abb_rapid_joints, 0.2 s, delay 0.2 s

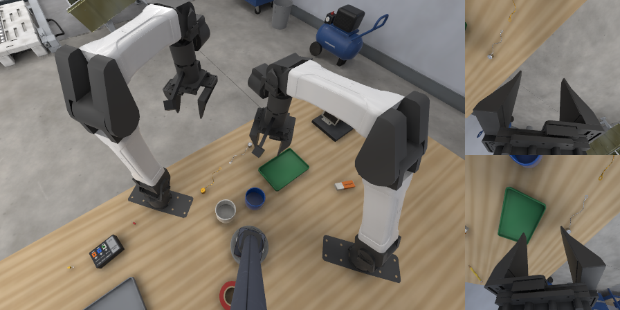R joints 52 29 72 79 91 53, 266 14 102, 1 -1 -100, 2 100 -1, 65. L joints 7 1 92 86 89 4, 288 265 171, 1 -3 -100, 5 100 -3, 75. Camera -94 19 631, 51 15 -85, 28 -96 0
T_ROB_R: MoveAbsJ [51.7,29.3,71.8,79.1,90.8,52.9], vmax, fine, tool0;
T_ROB_R: g_MoveTo 65.2;
T_ROB_L: MoveAbsJ [6.9,0.8,92.2,86.3,88.6,4.1], vmax, fine, tool0;
T_ROB_L: g_MoveTo 75.0;

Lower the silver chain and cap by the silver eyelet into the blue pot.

T_ROB_R: MoveAbsJ [54.1,32.3,68.3,77.3,90.7,64.2], vmax, fine, tool0;
T_ROB_R: g_MoveTo 45.2;
